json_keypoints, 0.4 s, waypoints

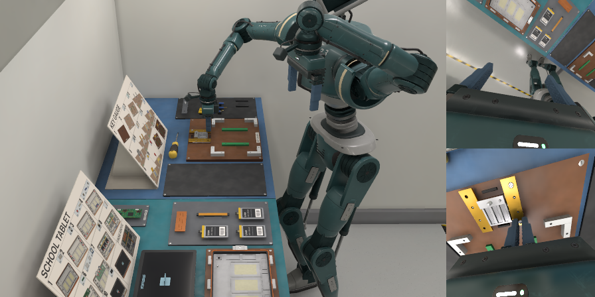R 372 -363 33, -1 -1 -100, -34 -94 1, 8. L 359 379 521, 0 0 -100, 0 -100 0, 110. Base. Camera 960 1428 1109, -29 -80 -53, -94 34 0
{"right": {"points": [372.9, -362.7, 152.7, 376.8, -350.4, 32.6, 367.4, -376.4, 32.8]}, "left": {"points": [359.0, 378.5, 641.2, 359.2, 313.6, 521.2, 359.1, 443.6, 521.2]}, "base": [0.0, 0.0, 0.000]}

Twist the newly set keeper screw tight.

{"right": {"points": [373.4, -362.6, 152.6, 382.9, -360.2, 32.6, 363.5, -366.5, 32.7]}, "left": {"points": [359.5, 378.6, 641.0, 359.5, 313.6, 521.0, 359.5, 443.6, 521.0]}, "base": [-0.1, 0.0, 0.000]}
